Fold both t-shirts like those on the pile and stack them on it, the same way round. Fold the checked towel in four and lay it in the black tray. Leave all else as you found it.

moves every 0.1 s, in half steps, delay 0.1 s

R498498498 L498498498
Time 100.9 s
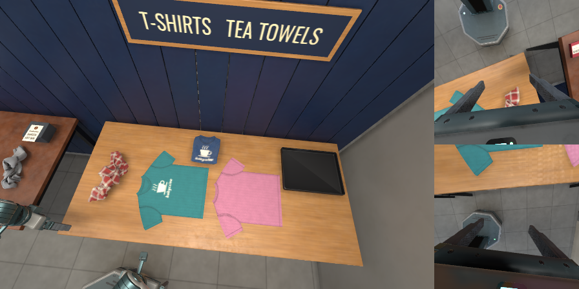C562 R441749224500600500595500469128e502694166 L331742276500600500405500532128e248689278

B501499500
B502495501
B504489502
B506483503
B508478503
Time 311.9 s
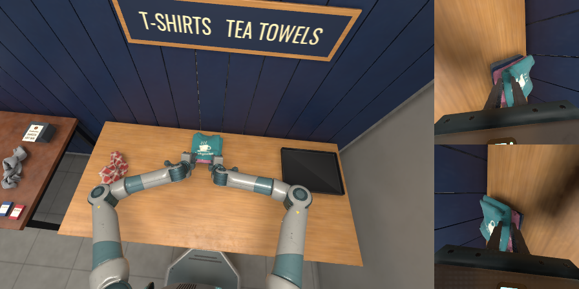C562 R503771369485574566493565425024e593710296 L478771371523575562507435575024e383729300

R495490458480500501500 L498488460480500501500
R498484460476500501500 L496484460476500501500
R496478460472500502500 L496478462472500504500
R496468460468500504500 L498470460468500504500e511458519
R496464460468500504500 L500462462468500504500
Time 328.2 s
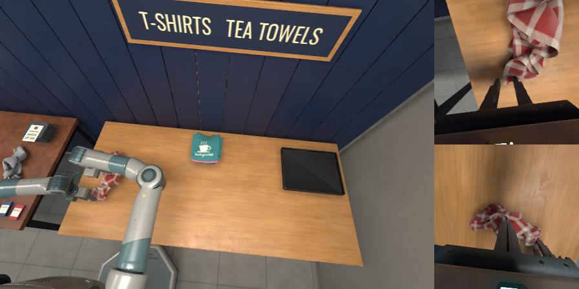C562 R362767345501599510490511401002e442698311 L333792313500600500600500490036e250725299

L502506498
hold
hold
L502502498500500500500
L504502498500500500496
hold
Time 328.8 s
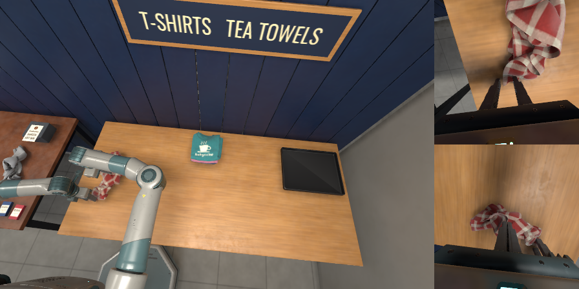C562 R362767345501599511490511401002e442698311 L333793313500600500600500490036e250725298

L506502498500500500495
L506502496
L506502496500500502495
L508502496
L508502496500500502497
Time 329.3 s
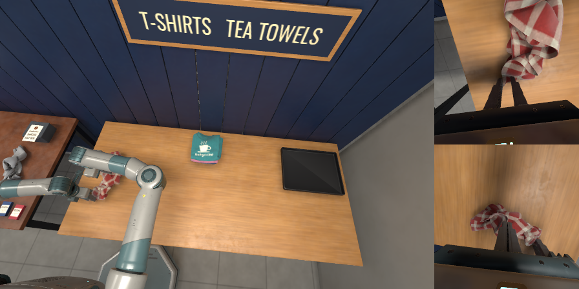C562 R362767345501599510490511401002e442698311 L334793313501600500600499490023e251725299

hold
L506502498500500500495
L506502498
L504502498500500500496
L504502498
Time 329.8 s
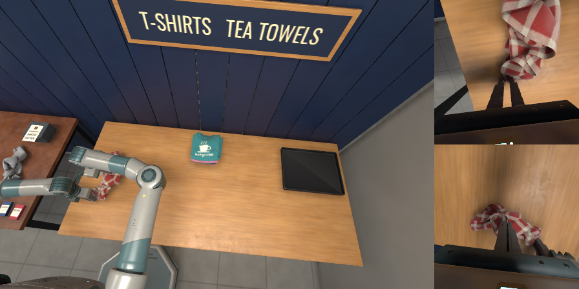C562 R362767345501599511491511401002e442698311 L335793313500600500600500490016e252725299

L502502498500500502493
L502502498500500502493
hold
hold
hold
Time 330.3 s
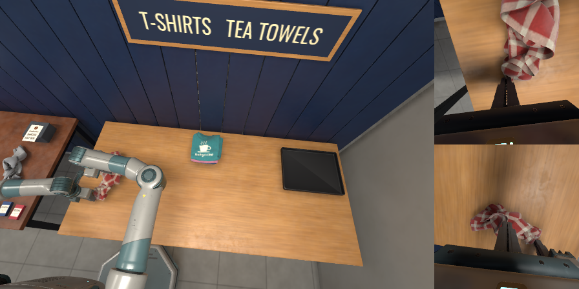C562 R362767345501599511490511401002e442698311 L336793313500600500600500491004e252726300

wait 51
R516486497 L500500496
R530472496 L498498496
R542458495 L496492496
R546454495 L494484496
R548452495 L494476498
R548450495 L494472498
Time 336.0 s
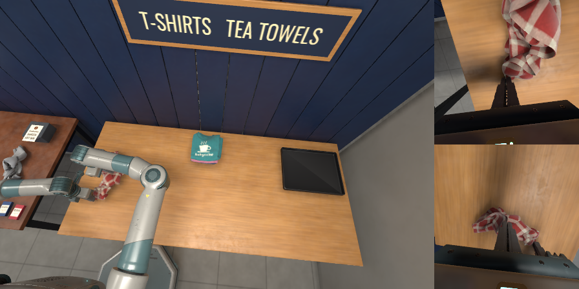C562 R368761345501599511490511401002e449694310 L335792313500600500600500491004e251725299

R550450495e540466492 L496468498
R552450495 L498464498500502500500
R554450495 L498458500500510500500
R556450493500500500500 L498452502500518500500
R560448494502500500500 L498442506500524500500e501460510
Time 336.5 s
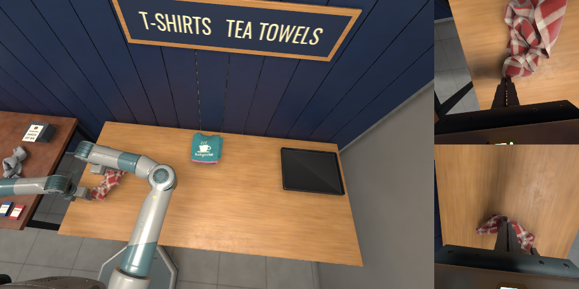C562 R377753345501599511491511401002e456688309 L334786313500600500599500489004e250722300

R562448492 L500432508500526500500e501454512
R564446492502500500500 L501422512500526500500
R564446492 L501414516500526500500
R564446494502500500500 L501408518498528500500
R562444494 L501406520498528500500
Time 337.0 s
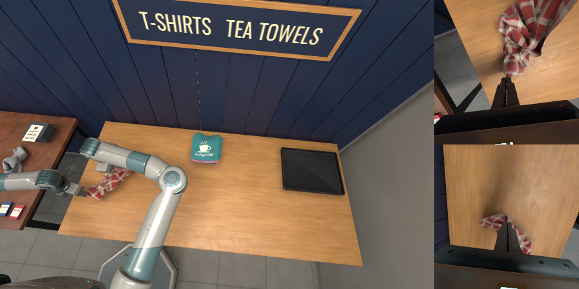C562 R390741344501599512491512401002e470681304 L334771316500600500596500470003e250711302

R560444494502500498500 L501406520500528500495
R556444495 L503408522500528500500
R552442495504500500500 L503408524504532502500e513438515
R550442495 L506408526506536502500e511418513
R548440495504500500500 L506406530508538504500e513416511
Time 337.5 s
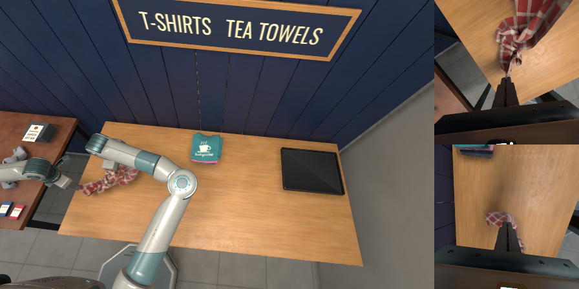C562 R401730343501599514491514401002e479676299 L334752321500600501587500451003e252699305

R548436495504500500500 L508404534508540502500e512412507
R546436495 L510404537508540502500e514414505
R546436497504500498500 L512402539508542502500e522420507
R544436497504502500500 L515404541508542502500e522426505
R542436497504502500500 L515404543508542504500e522426503
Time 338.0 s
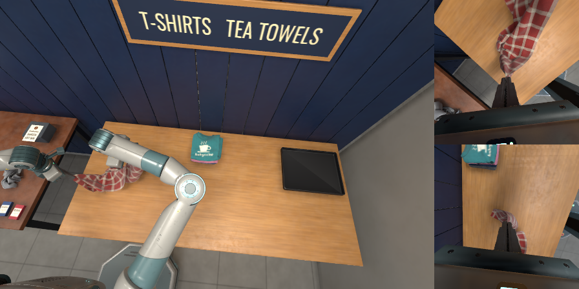C562 R411718343501599517491517402002e485669294 L336733328500600506570505429003e255682306

R538438498504500500500 L513408543510540501500e522434501
R534444498504500498500 L513412541510540501500e522442501
R530448498504500498500e513464479 L512418539510540501500e520446499
R526454498504500500500e513456475 L512426537510540503500e520442497
R524458499504500500500e513460477 L512432535510540503500e520448495
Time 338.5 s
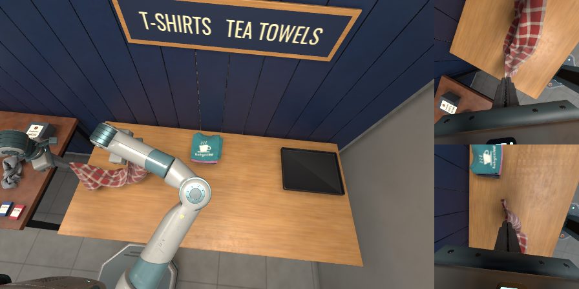C562 R417707343502598519491519402002e488664291 L338717336501599511550509414003e258671306

R522462499504500500500 L512438533510538505500
R520464499504500500500 L510442531510536505500
R518466501504500500500 L510446531510534505500e520466499
R516470501504500500500 L510450529510534505500e518458495
R514472499504500500500 L510452527510534505500e518460495
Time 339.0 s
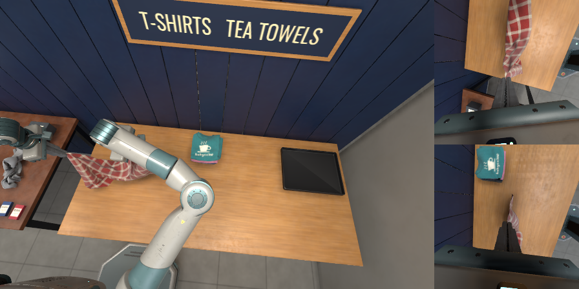C562 R422699343502598522491522403002e491658286 L340704344501598518522517404003e263660305

R514474497504500500500 L508454526510534505500e516470497
R512474499504500500500 L508458526510534505500
R508478500504500500500 L508464526510534505500
R506482502504500500500 L508468526510532505500
R504488500 L507478516506522506500
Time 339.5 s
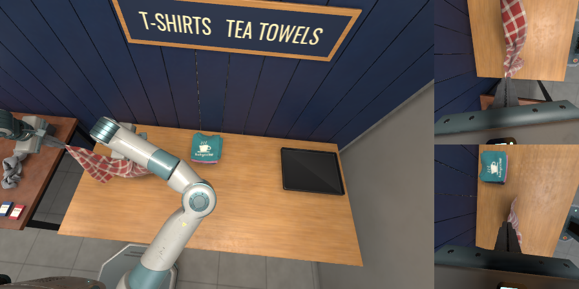C562 R424695344502597524491524403002e492656285 L342696349502597523501523403003e265656304

L502486508504512504500
hold
hold
hold
hold
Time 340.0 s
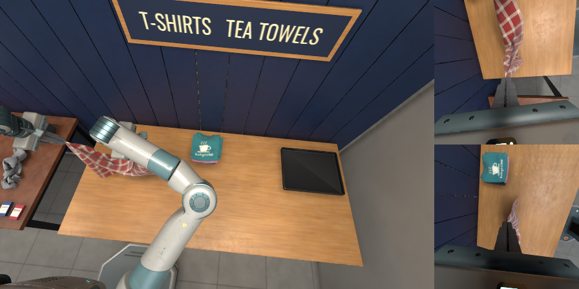C562 R425694344502597525491525404002e492656284 L343694352502596526491526404003e266655305

hold
R498498496
R496498496 L498498496
hold
hold
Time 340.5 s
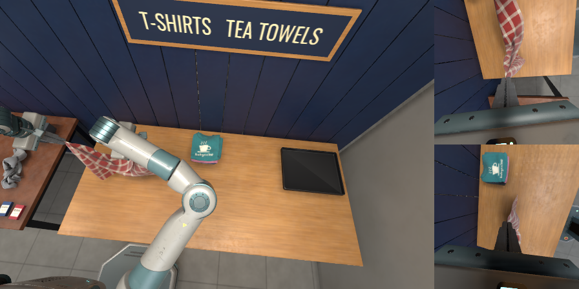C562 R425694344502597525491525404002e492656284 L342694352502597526491526404003e266655305

hold
R500498498
hold
hold
hold
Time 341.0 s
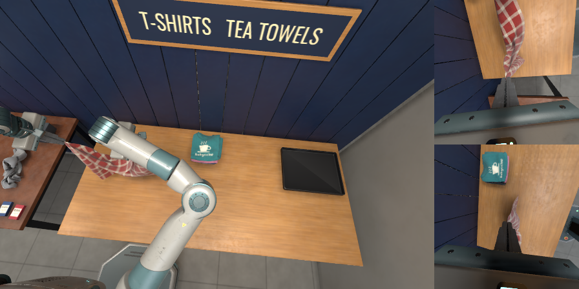C562 R424694344502597525491525404002e492655284 L342694352502597526491526404003e266655305

hold
hold
hold
hold
hold
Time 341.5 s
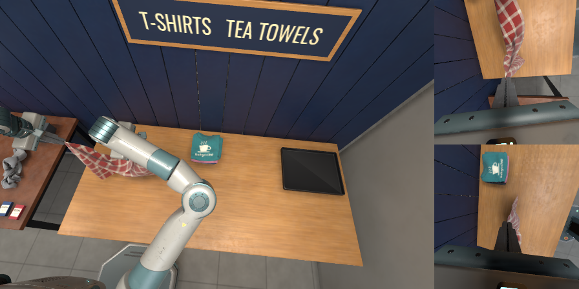C562 R424694344502597525491525404002e492656284 L342694352502597526491526404003e266655305

hold
hold
hold
hold
hold
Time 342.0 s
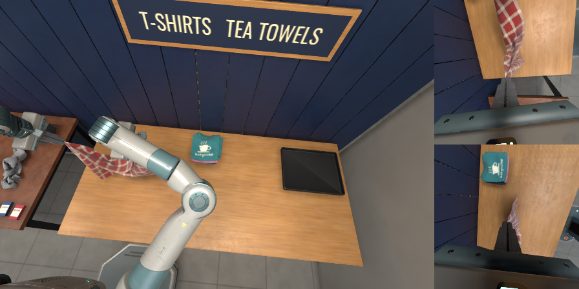C562 R424694344502597525491525404002e492656284 L342694352502597526491526404003e266655305

hold
hold
hold
hold
hold
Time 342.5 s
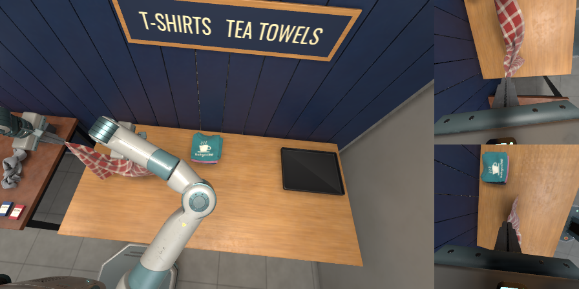C562 R424694344502597525491525404002e492656284 L342694352502597526491526404003e266655305

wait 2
R510486499504502500500 L496486500502500500500
R520472503506502498500 L490472505504500500500
R530460504508500498500 L487462509506500498500
R532458504508500500500 L485458509508500498500
R532460504508500500500 L483462511508500500500
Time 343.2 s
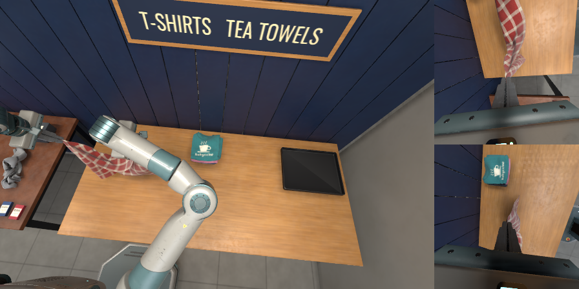C562 R428690345503596528491528404002e494654282 L341690353503596528491528404003e265653303

R532464506508500500500 L483464511508500500500
R532468506508500498500 L483466511508500500500
R533470508508500498500 L485468511510500499500
R530472506508500500500 L483472511510500499500
R528474506508500500500 L483476513508500500500
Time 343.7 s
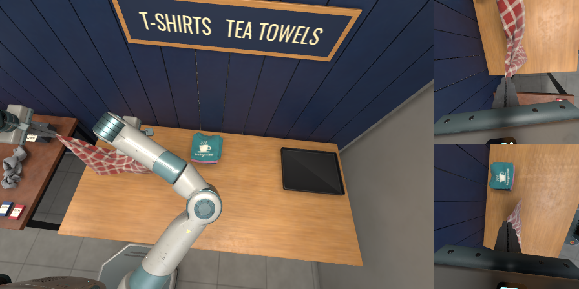C562 R434683346503594533491533406002e497652279 L337683356503594533491534406003e263651301

R529476508508500500500 L483478513508500500500
R529478510508500500500 L483478513508500500500
R531480510508500500500 L481478515508500500500
R531482510508500500500 L481480515508500500500
R529482508508500498500 L481482515508500500500
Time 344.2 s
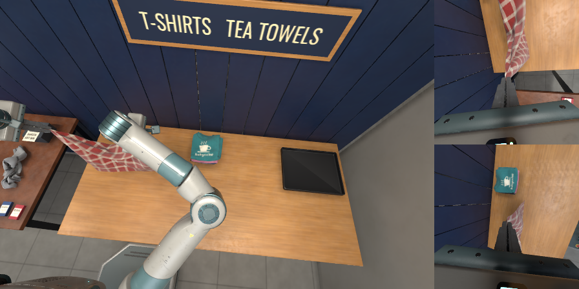C562 R439679348503593537491537408002e499652277 L334679359504592538491538408003e261651300

R529484510508500498500 L483484515508500500500
R527486510508500498500 L481486515508500500500
R527490510508500500500 L481488515508500500500
R518492507506500500500
hold
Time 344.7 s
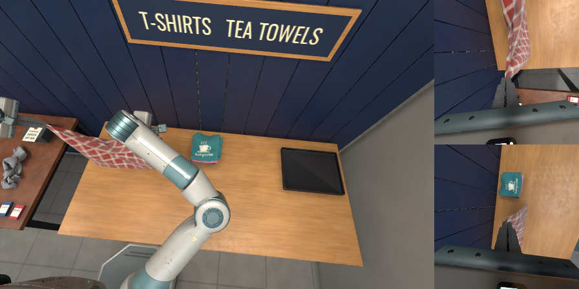C562 R446676351504590542492543410002e502653274 L330676363504590543491543410003e258651299

L498498500
hold
R500498498
hold
hold
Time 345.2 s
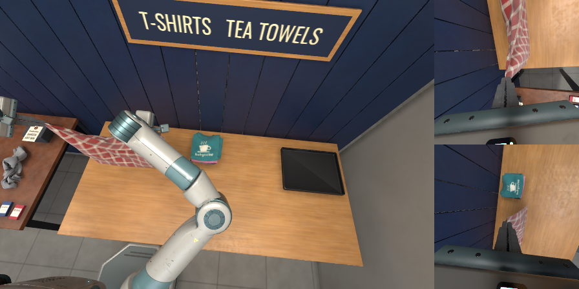C562 R447676352504590543492543410002e503653274 L330676363504590544491544411003e258652299

hold
hold
hold
hold
hold
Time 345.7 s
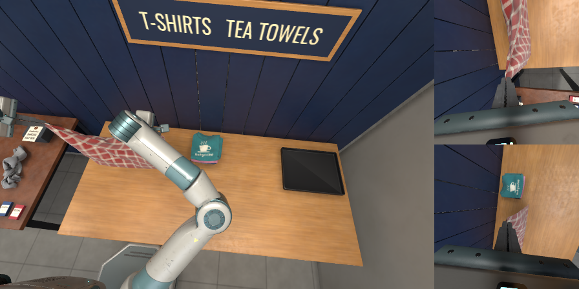C562 R447676352504590543492543410002e503653274 L330676363504590544491544411003e258652299

hold
hold
hold
hold
hold
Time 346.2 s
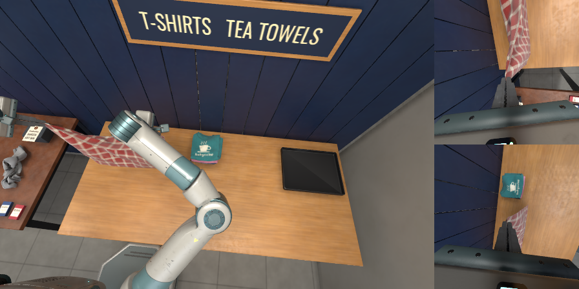C562 R447676352504590543492543410002e503653274 L330676363504590544491544411003e258652299

hold
hold
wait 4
R503500518504500500500 L493498518504500500500
R508500538508500500500 L488500539506500500500
R511502555510500499500 L483502557510500499500
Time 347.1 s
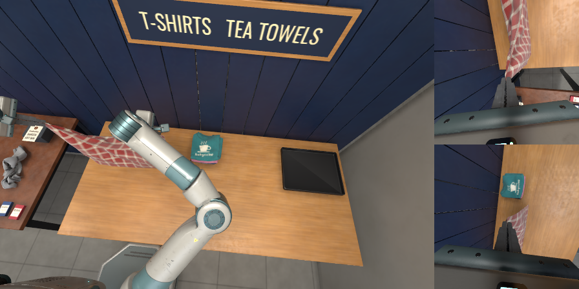C562 R447676353504590544492544411002e503653274 L329676364504589544492545411003e258652299

R512504561510500499500 L484504563510500499500
R510506562512500499500e489508515 L486506563512500499500
R510506558512500497500 L488506561512500499500
R509506556512500499500 L490508559512500499500e507512510
R509508556512500499500 L492508559512500499500
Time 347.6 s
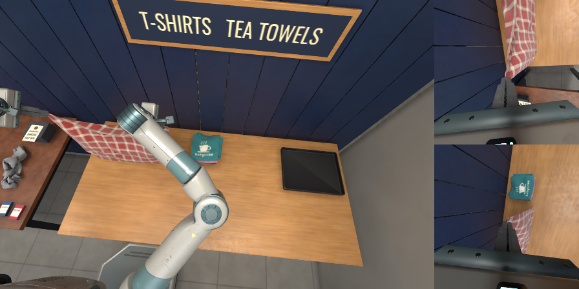C562 R449678367505586550492551414002e500655277 L326678379505586551492551414003e259655301

R509512556512500499500 L493510557512500499500
R507512556512500499500 L497512556512500499500
R505514556512500497500 L501514556510500497500
R505514554510502497500 L503514554510500497500
R505520554510500497500 L503518552510500499500
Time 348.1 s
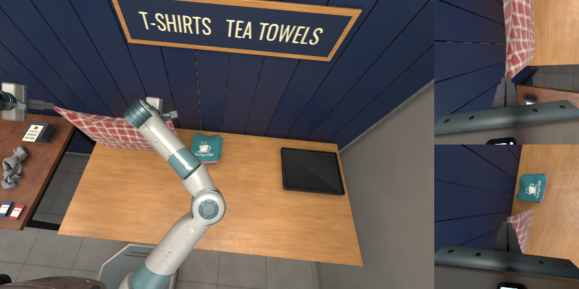C562 R451681378505582556492557418002e498658281 L326681391506583556492556418002e261658303

R505524552510500499500 L505524552512500499500
R507528552512500499500 L505528552512500499500
R507530550512500499500 L505530550510500499500
R507532550510500499500 L505532550510500499500
R505532546510500499500 L505532546510500499500
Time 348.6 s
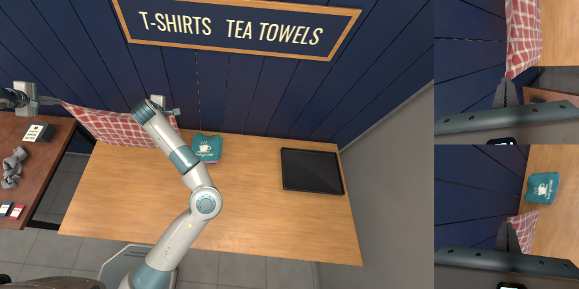C562 R452686389506579562493562422002e497663284 L327687402506579562492562422002e263662306

R502524532 L502524532
hold
hold
R500498496 L500498496
hold
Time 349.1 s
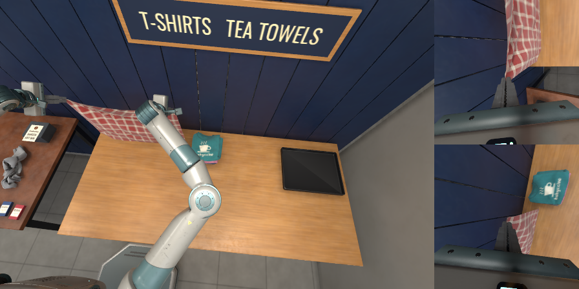C562 R452690394506577564493564424002e496665285 L327690406506577564493564424002e264665307

hold
hold
hold
hold
hold
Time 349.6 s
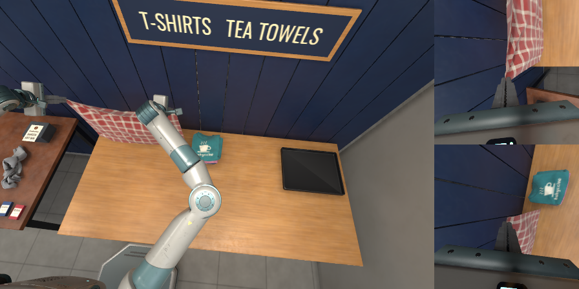C562 R452690394506577564493564424002e496665285 L327690406506577564493564424002e264665307

hold
hold
hold
hold
hold
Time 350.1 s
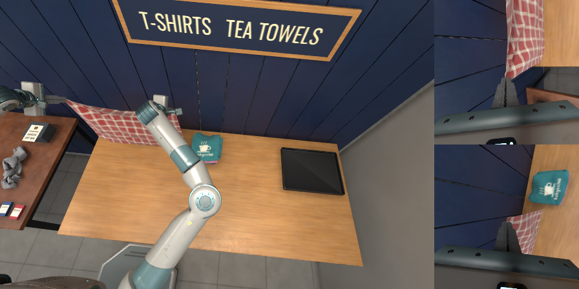C562 R452690394506577564493564424002e496665285 L327690406506577564493564424002e264665307

hold
hold
hold
hold
hold
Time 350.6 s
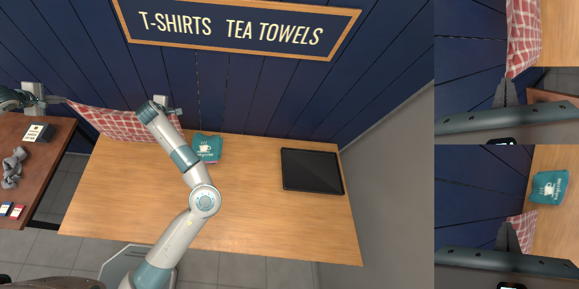C562 R452690394506577564493564424002e496665285 L327690406506577564493564424002e264665307

hold
hold
hold
hold
hold
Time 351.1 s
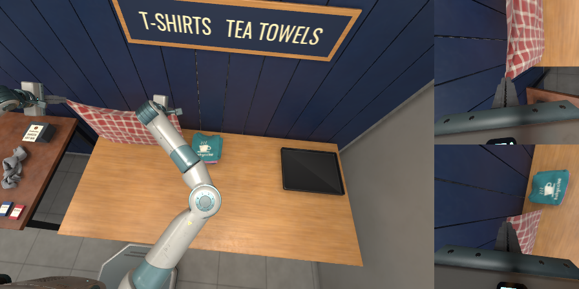C562 R452690394506577564493564424002e496665285 L327690406506577564493564424002e264665307

hold
hold
hold
hold
hold
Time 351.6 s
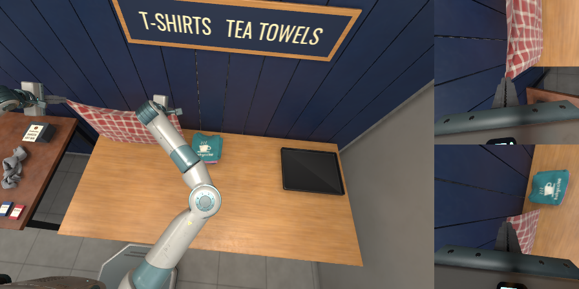C562 R452690394506577564493564424002e496665285 L327690406506577564493564424002e264665307

hold
R502514494 L498514496
R504532492 L494532492
R505548486 L489548487
R505552482 L489552483
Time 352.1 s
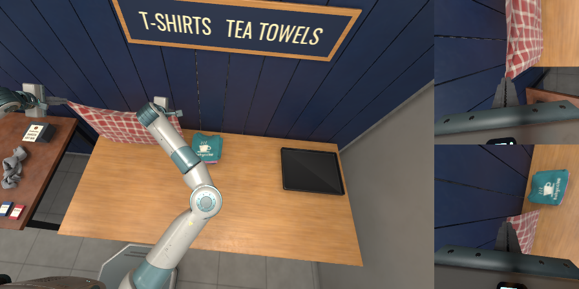C562 R453693393506577564493564424002e497666285 L327693406506577564493564424002e263666307

R503552476 L491552477
R500552470 L492550472
R500550464498500500500 L494550464498502500500
R497550456496500500500 L495548458496500500500
R495548446494500500500 L495548446494500500500
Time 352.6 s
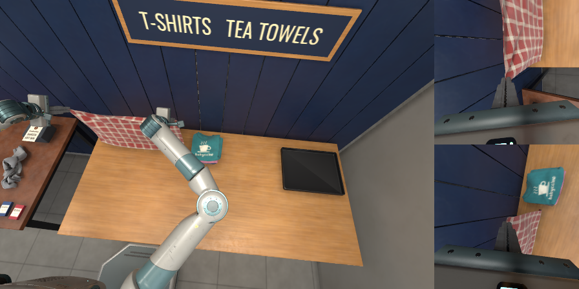C562 R453704388506577564493564424002e502672282 L325704401506577564492564424002e257672306

R494546436494500500500 L494548436494500500500e471514484
R494544430494500500500e527512476 L492546428494500500500
R493544426494500500500 L491544424492500500500
R491542424492500500500 L493542424490500501500
R493544424490500501500 L493542426490500501500
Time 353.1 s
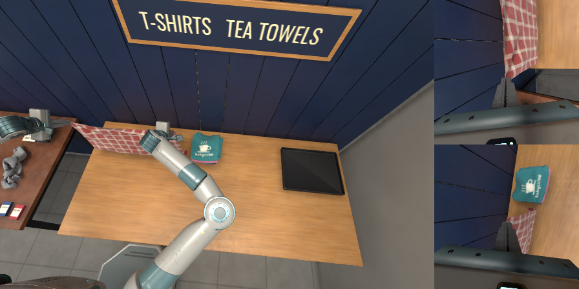C562 R452714374506579561493561421002e509676276 L324714387506579560492561421002e249675301

R491544424488500503500 L491542426488500501500
R493542424488500503500 L491542424488500501500
R491540420488500501500 L493540420488500501500
R491538420488500501500 L493540418488500501500
R491542418488500501500 L493542418488500501500
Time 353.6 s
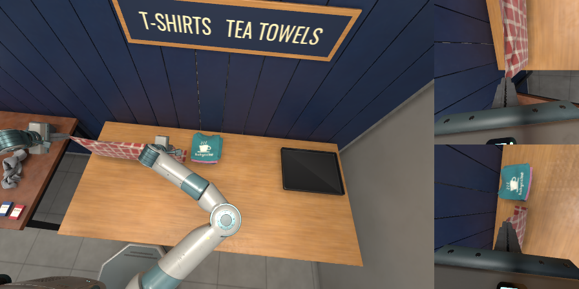C562 R450723359505584555492555417002e514679272 L322723372505584554492555417002e243678297

R493544418488500501500 L491546418488500501500
R493550416486500501500e517512481 L491550416486502503500e479512483
R493554414484500501500 L491554414486500503500e481514485
R491560412484500501500 L493560412484500501500e481516485
R491564410484500503500 L493564410484500501500e481520485
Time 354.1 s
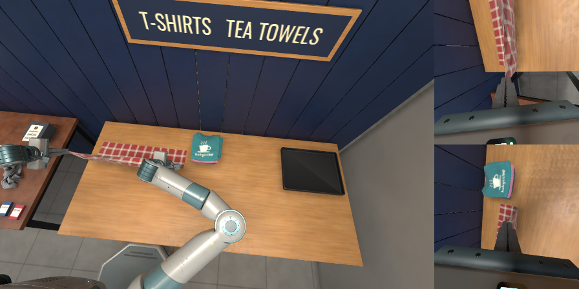C562 R449734343505588547492547412002e518682267 L321734355505588547491547412002e238681293

R490568408484500503500 L491566410482500501500
R493566410482500503500 L491566410482500501500
R493562412482500501500 L491564412482500503500
R491558418482500501500 L491560416484500503500
R491554424482500501500 L493554424484500503500
